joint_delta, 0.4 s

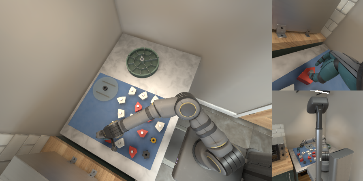R joints 33 62 67 91 -75 33 40, 585 173 78, -6 17 -98, 94 34 0, 15, tips 13 20 104, 13 59 105, 5 36 62. Torso joints 581. Base. Camera 344 71 855, 24 -28 -93, -90 -43 -10

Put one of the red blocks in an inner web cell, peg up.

R489511468504475470521493t500505500i500496500m501500500 B500500500
